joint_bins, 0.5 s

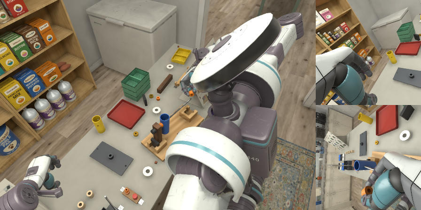R joints 91 101 -100 129 150 -57 19, 312 -271 1075, -57 82 -2, 64 42 -64, 9, tips 22 35 153, 24 74 155, 9 55 79. L joints -28 78 58 122 104 -55 -19, 532 435 1151, 15 -16 -98, -77 60 -22, 47, tips 21 -24 153, 33 -91 155, 9 -92 155. Torso joints 505. Base. Camera -5 470 1907, 39 -52 -76, -84 -54 -6

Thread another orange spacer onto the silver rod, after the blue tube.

106 158 121 126 128 137 194 0 128 128 128 128 128 128 128 128 128 128 128 127 128 128 128 128 100 128 128 128 128 128 128 128 128 128 129 128 128 128
